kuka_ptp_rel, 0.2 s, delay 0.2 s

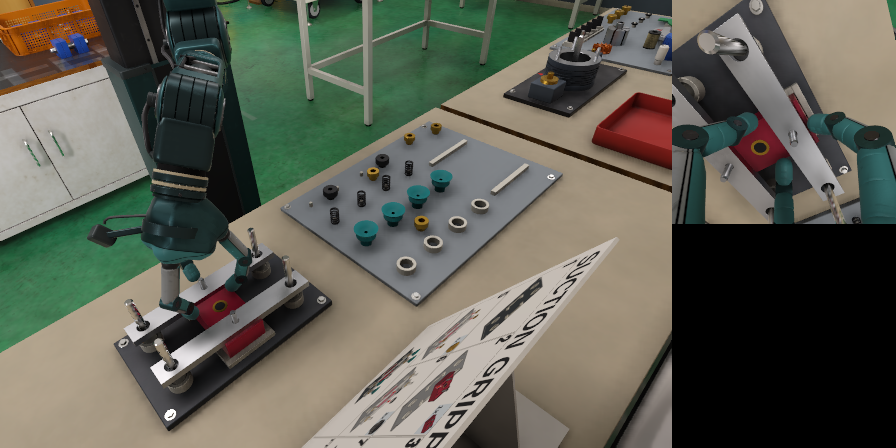R joints 30 6 93 -21 -66 -149, 394 -230 909, -5 -1 -100, -52 86 2, 54, tips 0 -38 153, 31 18 152, -29 17 151. Torso joints 835. Base. Camera 818 -337 1350, -59 48 -66, 67 74 -6

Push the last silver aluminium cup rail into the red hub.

PTP_REL {A1 0.00, A2 0.10, A3 0.32, A4 0.06, A5 -0.39, A6 -0.16}
GRIP(58.0)
